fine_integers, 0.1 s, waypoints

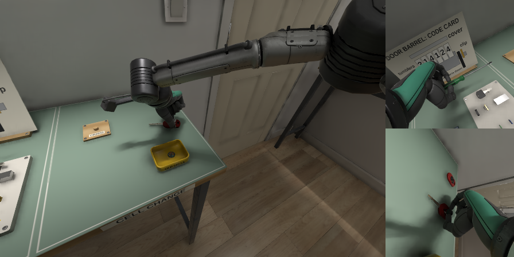R 583 -71 870, -3 -36 -93, 99 -10 0, 6, tips 18 31 107, 18 61 108, 7 44 65, -10 42 58, -22 41 52. L 501 441 971, 4 -29 -96, -98 -17 1, 2, tips 18 -33 107, 19 -57 108, 7 -44 68, -10 -41 61, -20 -38 55. Base. Head -14 27. Camera 202 -22 1189, 71 -21 -67, -23 -97 6
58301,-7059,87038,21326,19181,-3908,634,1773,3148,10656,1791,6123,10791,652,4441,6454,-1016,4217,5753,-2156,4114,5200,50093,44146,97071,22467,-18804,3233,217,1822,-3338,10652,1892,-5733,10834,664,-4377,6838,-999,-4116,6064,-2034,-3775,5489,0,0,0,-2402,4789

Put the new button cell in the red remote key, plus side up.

58301,-6696,86540,21446,19152,-3792,0,1773,3438,10501,1812,5807,10608,650,4442,6445,-1028,4243,5751,-2117,4115,5185,50067,44049,97057,22433,-18863,3298,93,1876,-4201,10168,2034,-4838,10314,655,-4375,6918,-963,-4156,6065,-1971,-3773,5479,-29,-6,0,-2310,4763
